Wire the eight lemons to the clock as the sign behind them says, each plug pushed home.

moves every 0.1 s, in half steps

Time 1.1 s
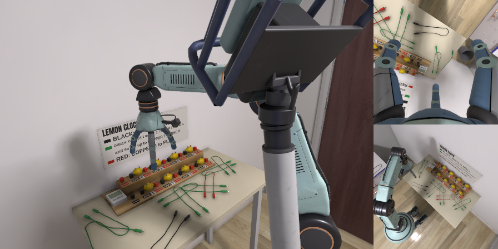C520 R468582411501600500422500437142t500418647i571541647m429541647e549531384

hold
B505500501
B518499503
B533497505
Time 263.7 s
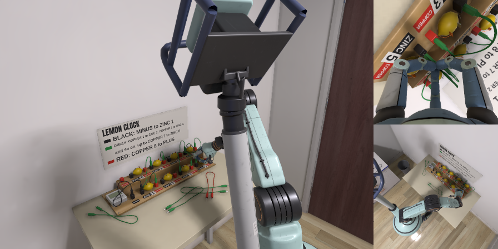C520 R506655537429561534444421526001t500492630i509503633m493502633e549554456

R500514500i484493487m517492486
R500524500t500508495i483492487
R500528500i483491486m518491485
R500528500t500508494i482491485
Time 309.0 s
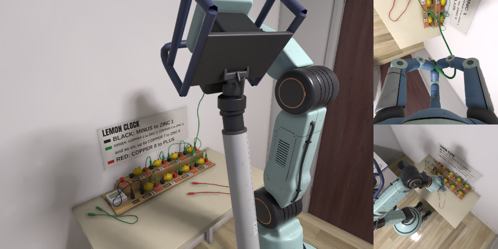C520 R527531476497582557493443582007t500489630i512504632m489504632e565526374

R498408504
R498426502t500499502
R498444502i484497487
R498470502
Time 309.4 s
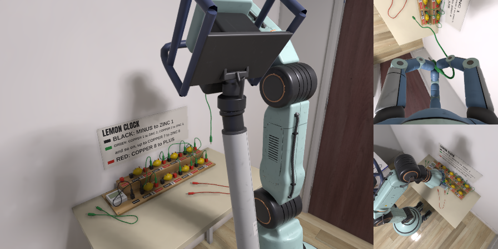C520 R527516476497582557493443582007t500489630i512504632m489504632e560525385

Rm516498488
Rt500499502
hold
hold
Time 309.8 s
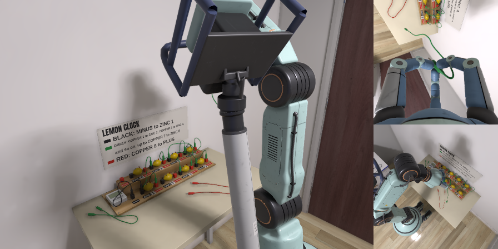C520 R527515476497582557493443582009t500487632i512504632m490505632e559525386

hold
Ri483498487
hold
hold
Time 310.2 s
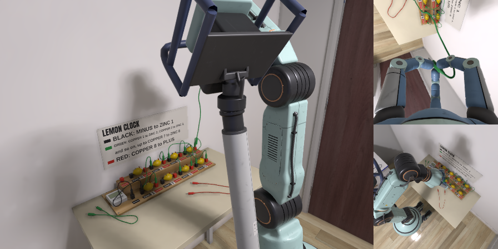C520 R527516476497582557493443582009t500486632i512504632m490505632e559525386

hold
hold
hold
Rm515496489
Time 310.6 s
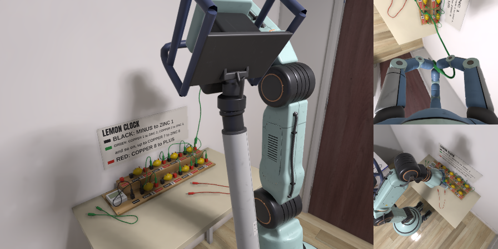C520 R527516476497582557493443582009t500486632i512504632m490505632e559525386

hold
hold
hold
hold
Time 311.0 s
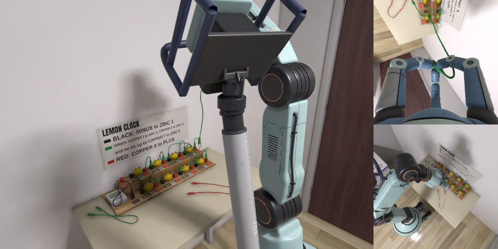C520 R527516476497582557493443582009t500486632i512504632m490505632e559525386

hold
Ri483498486
hold
hold
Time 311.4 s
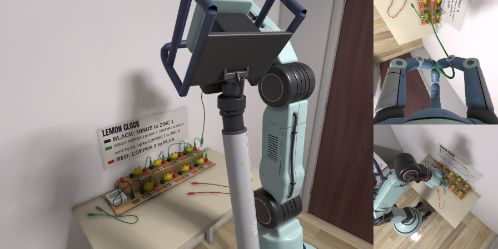C520 R527516476497582557493443582009t500486632i512504632m490505632e559525386

hold
hold
hold
hold
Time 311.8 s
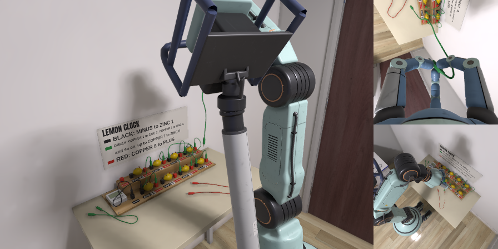C520 R527516476497582557493443582009t500486632i512504632m490505632e559525386

hold
hold
hold
hold
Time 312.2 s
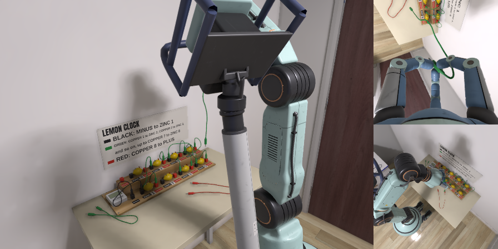C520 R527516476497582557493443582009t500486632i512504632m490505632e559525386

hold
hold
hold
hold
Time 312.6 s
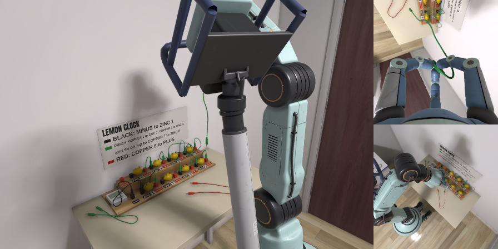C520 R527516476497582557493443582009t500486632i512504632m490505632e559525386

hold
Rm514496489
hold
Ri483499487
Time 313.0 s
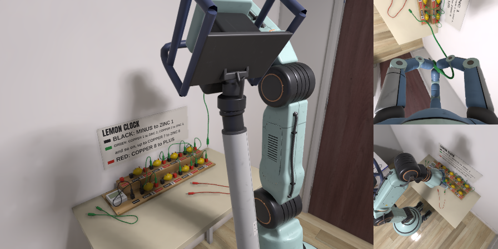C520 R527516476497582557493443582009t500486632i512504632m489505632e559525386

hold
hold
hold
hold
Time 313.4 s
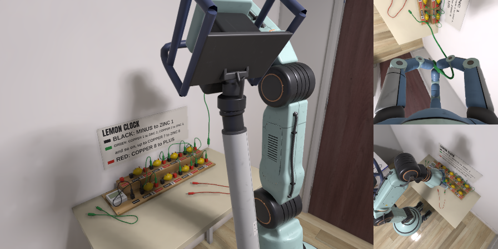C520 R527516476497582557493443582009t500487632i512504632m489505632e559525386

hold
hold
hold
hold
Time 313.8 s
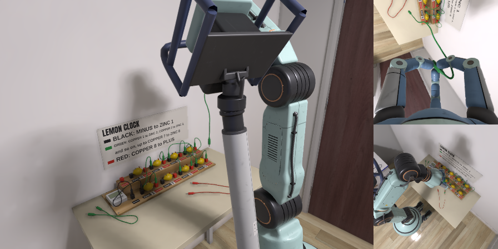C520 R527516476497582557493443582009t500487632i512504632m489505632e559525386

hold
hold
hold
hold
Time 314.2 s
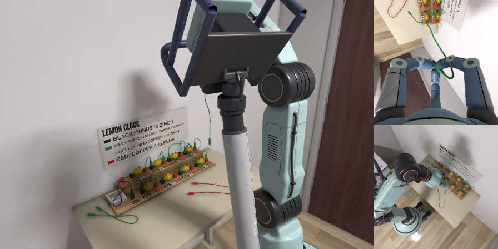C520 R527516476497582557493443582009t500487632i512504632m489505632e559525386

hold
hold
hold
hold
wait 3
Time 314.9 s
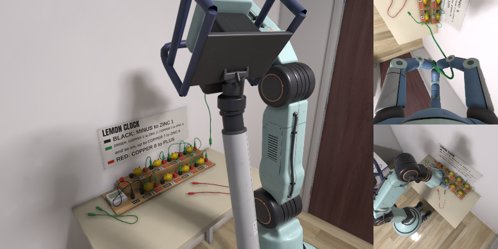C520 R527516476497582557493443582009t500487632i512504632m489505632e559525386

R480514486500486500500
R461532474500472500500
R452550465500466500500
R452564465500466500500
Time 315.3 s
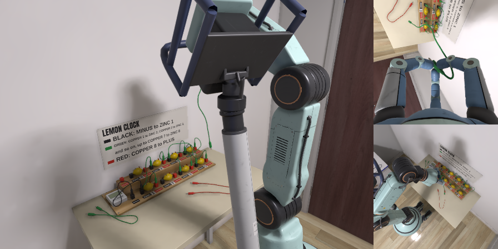C520 R519524470486582556477442578009t500487632i512504632m489505632e565525380

R452584467500466502500
R452598469498466502500
R454602467498468500500
R452604467500466500500
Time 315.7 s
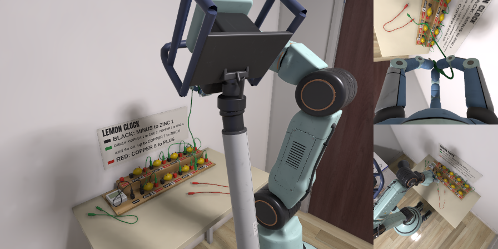C520 R509542464475582552461443572009t500487632i512504632m489505632e576527372

R452604467500466500500
R454606467498466500500
R452606469498466502500
R453602475498468500500
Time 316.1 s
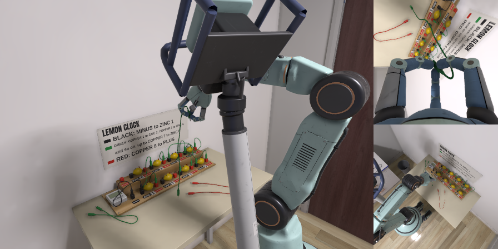C520 R499566457462582544444442559009t500487632i512504632m489505632e584529371

R458600501490474499500
R460602533482480498500
R460602551478482503500i483499487
R460604555481480510500
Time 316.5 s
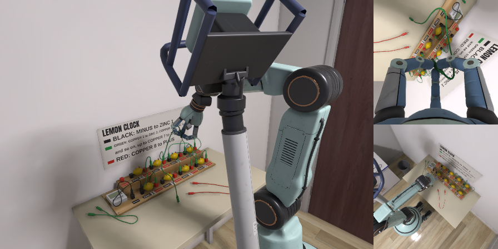C520 R488591462455586525433449555009t500487632i511504632m489505632e571526377

R459598559486480520500
R453590566495482527500
R448578572505484530500
R444568575514488531500
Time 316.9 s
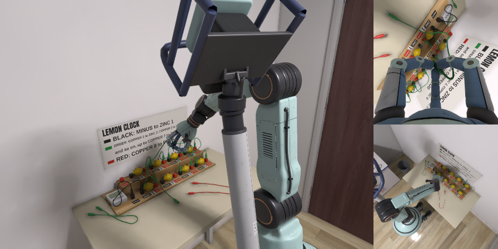C520 R477609476437576516437438547009t500487632i511504632m489505632e555525394

R442564577521492526500
R444564573525496521500
R449578562524498513500
R454596552523500503500
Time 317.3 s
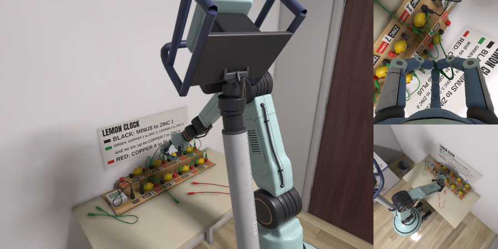C520 R465625491428564525444424534009t500487632i511504632m489505632e544530414

R465604532520502496500
R478606517515502490500
R487594506509500489500
R488582503505500489500
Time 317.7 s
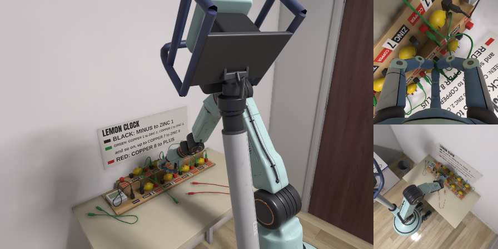C520 R461646495432567531439425528009t500487632i511504632m489505632e534537427

R492564503
R494546501502500496500
R498524498
hold
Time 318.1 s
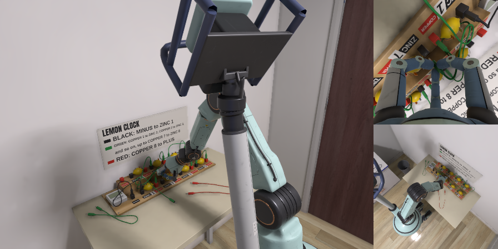C520 R460655495434568532437427527009t500487632i511504632m489505632e530542433

R500500500
hold
hold
hold
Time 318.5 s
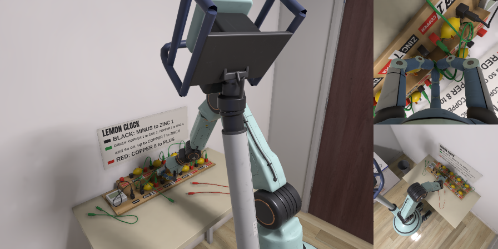C520 R460655495434568532437427527009t500487632i511504632m489505632e530542433

hold
R498508500496502504500
R496516502495504509500
R496516504
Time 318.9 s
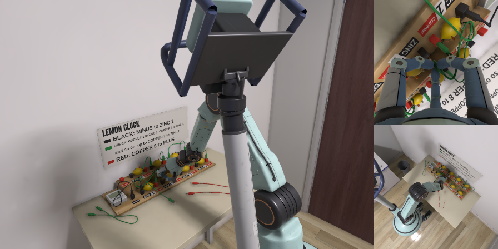C520 R460657496433567532440426529009t500487632i511504632m489505632e529543434

R497512506
R497510506
R497510506
R498510502
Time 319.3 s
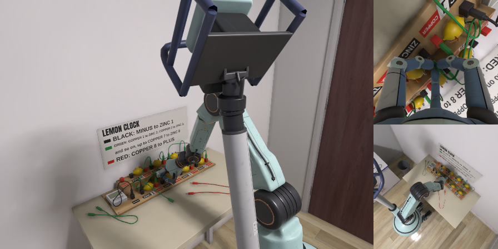C520 R459659497432566532441425530009t500487632i511505632m489506632e528545437

R500508500
hold
hold
hold
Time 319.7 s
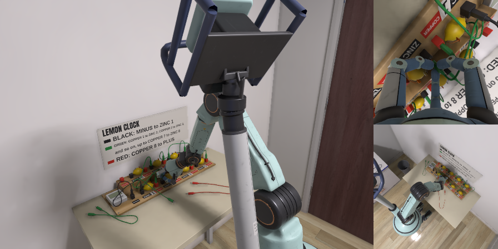C520 R459660497432566532441425530009t500487632i511505632m489506632e527546437

hold
R500512498502500502500t500505498i478495482m520492483
R502524496504500502500t500506497i477494480m521491482
R502528498m521491481
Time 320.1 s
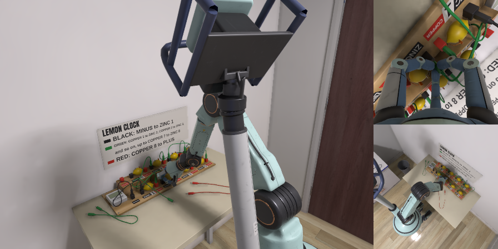C520 R459662497431565533441424528008t500489630i511506632m489506632e527547438

R500528498i478494481m520491483
R500532498t500502500
R500532498m521491482
Rt500505496i483488485m519488485
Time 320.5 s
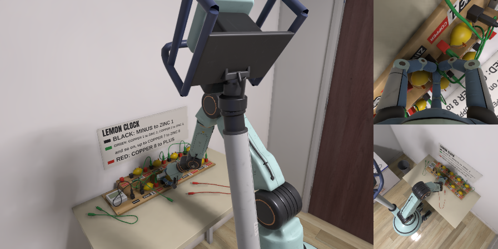C520 R459664497431564534442423527008t500493628i510509631m488509632e525549440

hold
R500526498t500503497
hold
R500524498i487490490m515490490
R500516498t500500501i495496497m506496497
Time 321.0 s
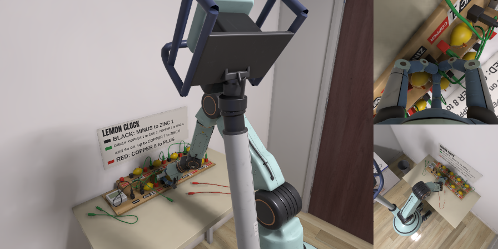C520 R459664497431564534442423527006t500496625i510509631m488509631e525549440

R500508498t500498500i501500500m499500500
R500500498t500496501i502502500m498501500
R500494500t500494500i504503500m496502500
R498492500t500491504i506502501m495502501
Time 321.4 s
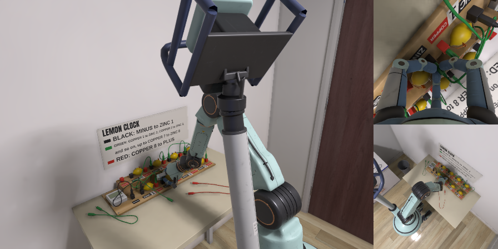C520 R459664496432565533441424528011t500492626i512510631m486510631e526548439

Rt500491505i506501501m494502501
Rt500492505i503499501m498500501
Rt500495504m500499501
Rt500497502
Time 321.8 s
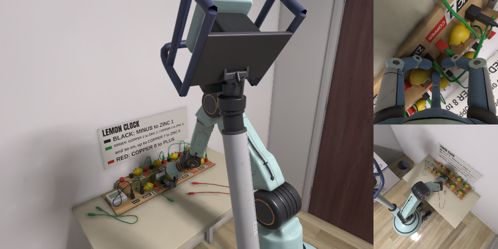C520 R459663496432565533441424528023t500483631i517511632m482511633e526547439

Rt500497502m501499500
Rt500497502
R500494502500500502500t500497502
R498486502502500504500
R498482502502500504500
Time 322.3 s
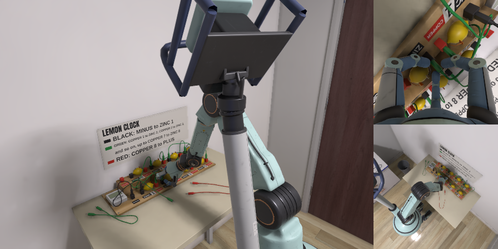C520 R459661497431564533442423528025t500479633i517510632m483510633e527547438

R498482502500500504500t500501500
R500480502500500504500
R500482502502500504500t500501499
R500490502
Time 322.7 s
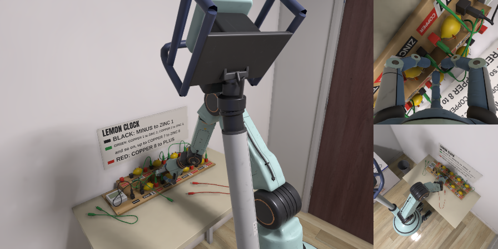C520 R459657497429562534444422527024t500479633i517510632m483510633e528545436

hold
hold
hold
Rt500505500i496497500m504497500
hold
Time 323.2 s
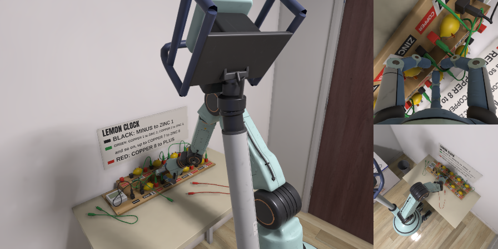C520 R459657497429562534445421527020t500482632i515509632m484509633e528545436

Rm504497500
Ri496498500m505497500
Rt500498500i496498500m505498500
Ri496498500m505498500
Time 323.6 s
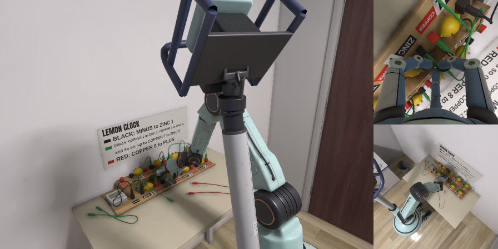C520 R459657497429562534445421527011t500484632i511507632m490506633e528545436

Ri496497500m505497500
Ri496497500m504497500
Ri496497500m505497500
R500500500i495497500m505497499
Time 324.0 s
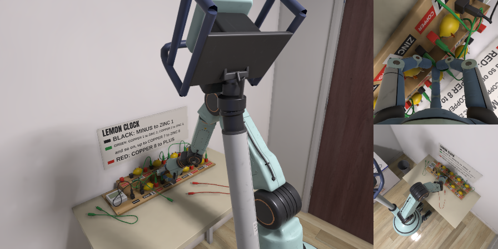C520 R459656497429561534445421527008t500482632i509505634m493504634e528545436

Ri499499499m506497499
Rt500504499i495498497m505497496
Rt500507497i492496493m508495492
Rt500505498i493497495m506496494
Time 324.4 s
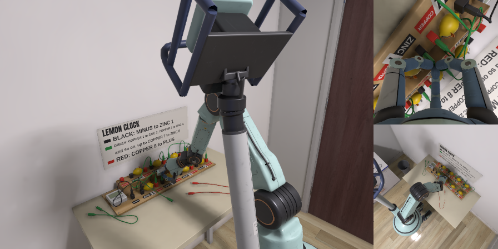C520 R459656497429561534445421527003t500487631i508503633m494503633e528545436

hold
Ri493498497
hold
Rm507497496
hold
hold
hold
Rt500501500
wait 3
Ri493497496
hold
hold
R502516500
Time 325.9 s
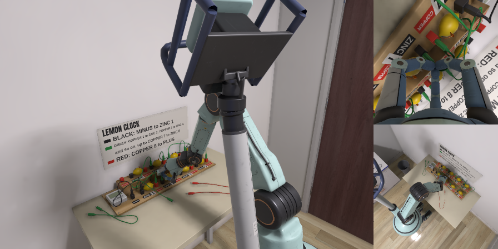C520 R459656497429561534445421527002t500489630i508503633m494502634e528545436

R502526500
R502532498
R500536500i493495496
R498542500
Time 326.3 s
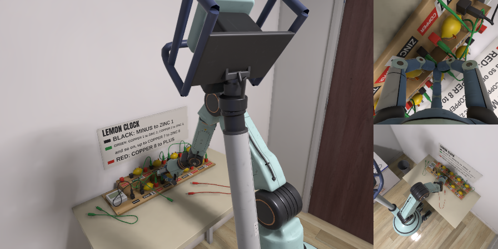C520 R459658497428560535445420526005t500489630i508508633m494508633e527546438

R496544500
R496542502
hold
hold
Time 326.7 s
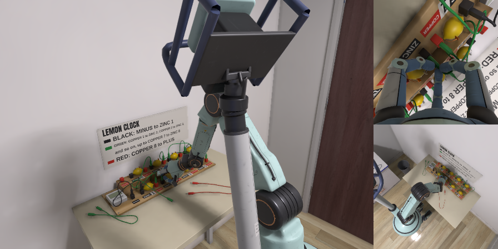C520 R460659497428560535446420525010t500489630i508513632m493511633e527547439

hold
hold
hold
R494526503i491491497m509491496
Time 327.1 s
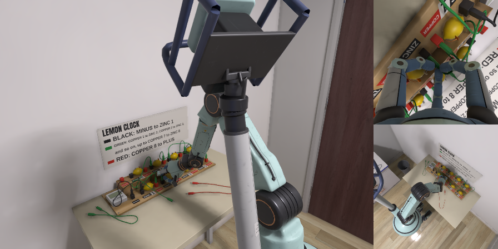C520 R460659497428559535446420525010t500489630i508513632m493511633e527547439

R494514503t500497501i496494499m504494498
R494506503t500492502i504499500m495500499
R494498503t500490502i509502501m490503499
R494498503i511502501m488503500
